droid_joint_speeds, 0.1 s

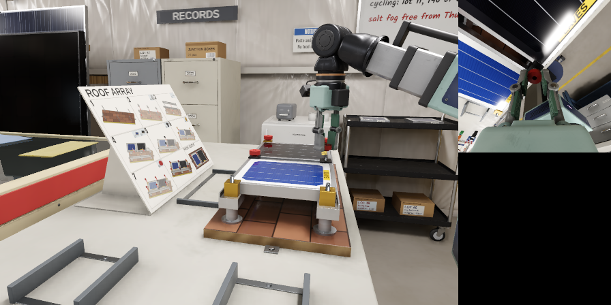R joints -70 111 41 41 0 -111 -157, 220 477 1013, 0 0 -100, 74 -67 0, 25. Torso joints 557. Base. Camera -542 378 1157, 89 41 -22, 42 -91 0

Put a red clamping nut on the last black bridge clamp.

[-0.01, 0.01, -0.010, -0.011, 0.00, -0.01, -0.17, 0.83, 0.000, 0.000, 0.000, 0.00]
